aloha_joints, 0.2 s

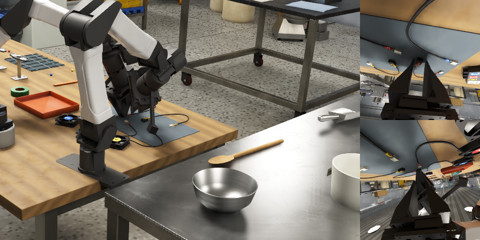R joints -4 -12 138 30 41 -57, 331 -213 63, 32 74 -60, -91 42 3, 21. L joints 55 47 63 48 108 40, 380 -114 16, 45 -11 -89, 20 98 -2, 25. Camera -933 -1249 682, 76 53 -37, 59 -80 7
[0.958, 0.821, 1.105, 0.839, 1.877, 0.699, 0.34, -0.067, -0.210, 2.411, 0.515, 0.715, -0.991, 0.29]

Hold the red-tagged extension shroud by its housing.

[0.958, 0.821, 1.105, 0.839, 1.877, 0.699, 0.34, -0.067, -0.210, 2.411, 0.515, 0.715, -0.991, 0.29]
